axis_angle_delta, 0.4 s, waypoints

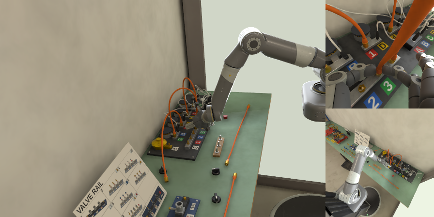R 720 -16 57, 53 -58 -62, -73 -68 2, 9, tips 0 -19 158, 30 95 176, 0 14 160, -30 95 176. Base. Camera 273 1548 1019, 33 -82 -46, -94 -32 -12

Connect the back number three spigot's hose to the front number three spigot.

position: 0.1 0.0 -0.1; rotation: -0.99 -0.10 0.13 0.2; gripper: 0.6; thumb: 0.0 -0.1 0.0; index: 0.0 -0.1 0.0; middle: 0.0 0.0 0.0; ring: 0.0 0.0 0.0
base: 0.0 0.0 0.0
